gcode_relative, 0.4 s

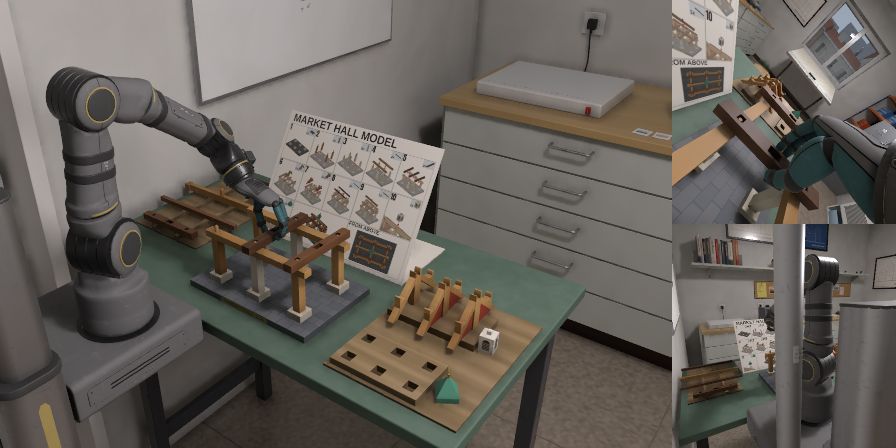R 354 -124 147, 0 -14 -99, 3 -99 14, 28, tips 13 19 104, 17 60 105, 4 60 106. Base. Camera -498 -949 803, 69 54 -48, 61 -79 0

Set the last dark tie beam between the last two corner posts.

G91 G1 X3.6 Y43.4 Z15.3 A0.7 B0.7 C7.7 S28.3
